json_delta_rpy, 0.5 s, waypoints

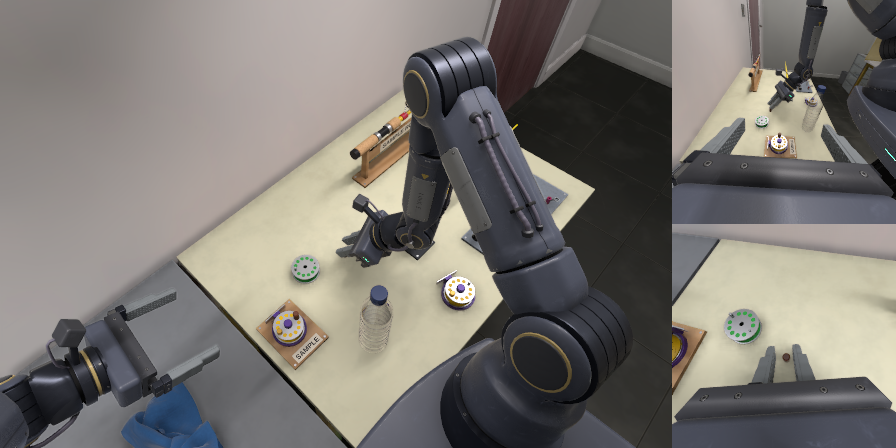R 479 -270 43, 62 21 -76, 32 -95 0, 24. L 457 86 277, -8 -93 -35, -100 8 2, 110. Base. Camera 122 108 882, 41 -40 -82, -73 -69 -2

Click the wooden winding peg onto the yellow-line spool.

{"right": {"position": {"x": -0.3, "y": -2.5, "z": -20.2}, "rotation": {"roll": -0.2, "pitch": -0.4, "yaw": 0.5}}, "left": {"position": {"x": 0.2, "y": 0.0, "z": -0.1}, "rotation": {"roll": 0.0, "pitch": -0.1, "yaw": 0.0}}, "base": {"forward": 0.2, "left": 0.0, "turn_left": 0.0}}
